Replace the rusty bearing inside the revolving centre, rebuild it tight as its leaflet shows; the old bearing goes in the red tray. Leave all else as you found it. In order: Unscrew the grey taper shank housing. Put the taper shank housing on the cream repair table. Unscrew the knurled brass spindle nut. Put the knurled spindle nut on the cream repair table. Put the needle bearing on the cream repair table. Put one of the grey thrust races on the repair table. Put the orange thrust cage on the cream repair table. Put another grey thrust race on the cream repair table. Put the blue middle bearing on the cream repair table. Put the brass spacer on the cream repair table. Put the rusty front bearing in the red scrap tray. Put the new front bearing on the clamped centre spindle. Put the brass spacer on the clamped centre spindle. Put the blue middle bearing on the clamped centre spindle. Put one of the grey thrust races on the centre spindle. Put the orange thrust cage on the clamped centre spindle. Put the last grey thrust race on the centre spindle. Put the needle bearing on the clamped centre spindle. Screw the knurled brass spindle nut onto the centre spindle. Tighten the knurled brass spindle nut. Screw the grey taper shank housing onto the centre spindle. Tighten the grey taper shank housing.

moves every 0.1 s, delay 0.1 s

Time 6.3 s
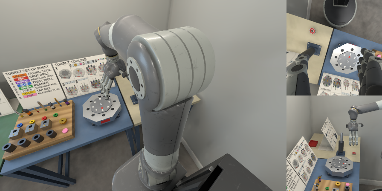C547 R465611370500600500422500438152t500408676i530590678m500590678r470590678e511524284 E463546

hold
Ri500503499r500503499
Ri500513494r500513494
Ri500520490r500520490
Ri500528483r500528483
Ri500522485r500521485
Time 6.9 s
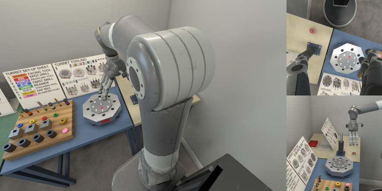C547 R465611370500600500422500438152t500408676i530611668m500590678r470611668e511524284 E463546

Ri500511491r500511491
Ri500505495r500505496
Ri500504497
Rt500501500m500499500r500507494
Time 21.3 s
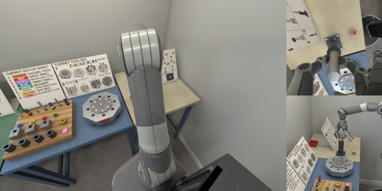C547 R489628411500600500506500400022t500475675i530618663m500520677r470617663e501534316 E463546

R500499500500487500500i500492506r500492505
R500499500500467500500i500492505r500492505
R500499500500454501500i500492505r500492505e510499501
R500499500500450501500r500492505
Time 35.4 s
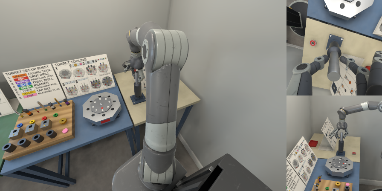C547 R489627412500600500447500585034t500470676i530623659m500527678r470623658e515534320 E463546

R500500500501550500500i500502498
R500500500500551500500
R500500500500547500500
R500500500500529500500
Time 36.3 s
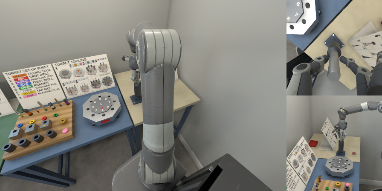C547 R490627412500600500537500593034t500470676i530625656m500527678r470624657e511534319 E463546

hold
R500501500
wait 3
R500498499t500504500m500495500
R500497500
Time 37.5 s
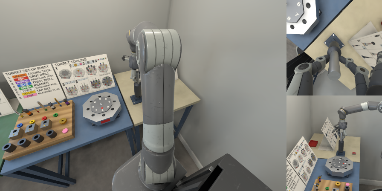C547 R490626412500600500537500593027t500474676i530625656m500524678r470624657e511533318 E463546

Rt500532485i500493506m500452472r500493506
Ri500492506r500492506
Rt500532485i500492506m500453472r500492506
R499496500i500492506r500492506
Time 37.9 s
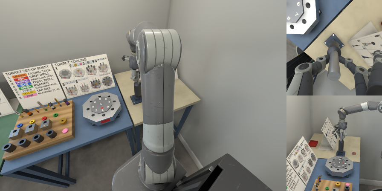C547 R490627412500600500537500593022t500476675i530616664m500521677r470616664e511533318 E463546

R499493500500497500500i500492505r500492505
R499492500500479500500i500492505r500492505
R499493500500460500500i500492505r500492505
R499493500500452501500i500492505r500492505
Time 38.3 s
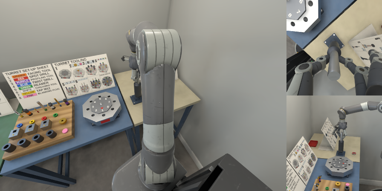C547 R490626411500600500524500597022t500476675i530607670m500521678r470607670e512533318 E463546

R499493499500451501500
R499493499500451500500e509500500
R499493499500450500500
R499493499500451500500
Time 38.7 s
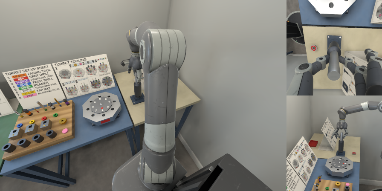C547 R489626411500600500444500583022t500476675i530600675m500521678r470599675e516534319 E463546

R499493499500451500500
R499493499500451500500
R499493499500451500500
R500493499500450500500
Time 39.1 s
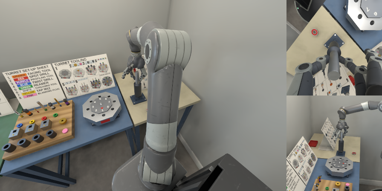C547 R489626411500600500405500531022t500476675i530600675m500521678r470599675e517534319 E463546

R500493499500450500500
R500495498500451500500
R501497499500451500500e509502502
R501496499500459500500
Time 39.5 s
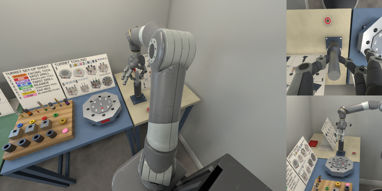C547 R489625411500600500410500457022t500476675i530600675m500521678r470599675e520534320 E463546

R501496499500478500500
hold
R499496499
hold
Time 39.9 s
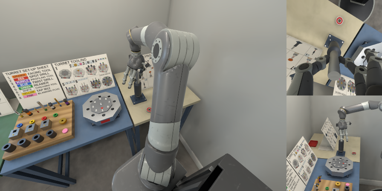C547 R489626411500600500432500426022t500476675i530600675m500521678r470599675e522535321 E463546

R501492500
R501485499
R500476499
R500463499
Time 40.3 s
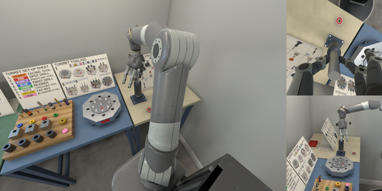C547 R489622411500600500432499427022t500476675i530600675m500521678r470599675e522534319 E463546

R500456499
R500456499
R500459499
R501461500
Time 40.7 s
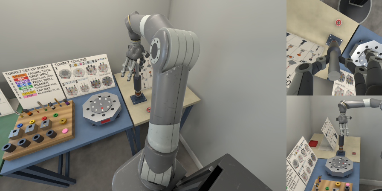C547 R489606411500600500432500427022t500476675i530600675m500521678r470599675e521533317 E463546

R505468502500501499500
R513482505500504499500
R523498510500507500500
R533513514500511500500
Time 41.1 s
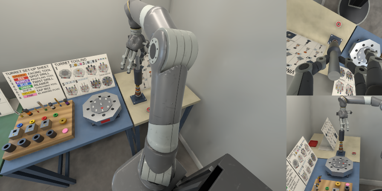C547 R492596413500600500430500428022t500476675i530600675m500521678r470599675e520533318 E463546

R539523517500514500500
R540528517500515500500
R539528517501514500500e516509512
R539528516501513500500
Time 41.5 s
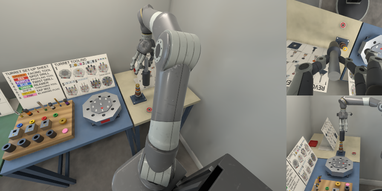C547 R510608421500600499416500446022t500476675i530600675m500521678r470599675e527538325 E463546

R538529516501514500500
R536531515501515499500
R530534513500513499500
R522537509500507500500
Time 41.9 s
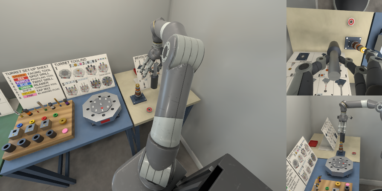C547 R524621428500600500407500463022t500476675i530600675m500521678r470599675e531542330 E463546

R514535505501502500500
R506524501
R500513500
R498507499
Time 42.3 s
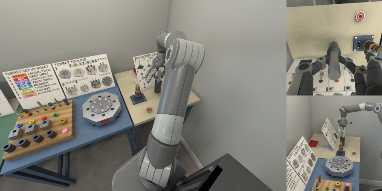C547 R531638431500600500405500469022t500476675i530600675m500521678r470599675e535546335 E463546

R499504499
R500500499
hold
hold
